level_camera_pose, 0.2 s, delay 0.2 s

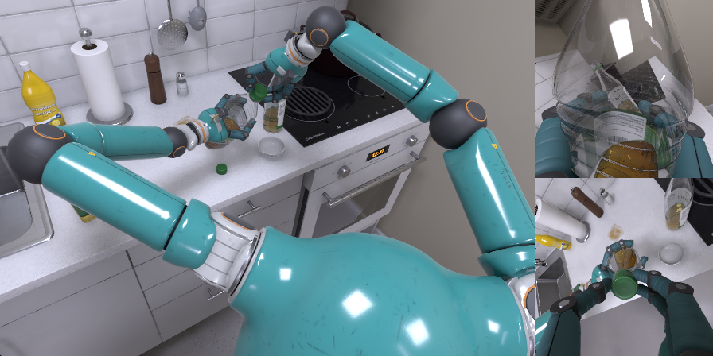R 14 457 726, -47 81 35, 88 44 15, 26, tips 0 -23 145, 12 20 146, -12 22 146. L -19 574 794, 71 10 70, 53 57 -63, 40, tips 0 28 144, 12 -30 145, -12 -27 144. Camera 736, 5 72 69, 100 -7 0
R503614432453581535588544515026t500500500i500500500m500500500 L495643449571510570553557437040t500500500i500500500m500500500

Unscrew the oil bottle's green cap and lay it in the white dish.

R504614431454582535584528547011t500533483i500475489m500472488 L495643448572511569553557436025t500488497i500502501m500507499
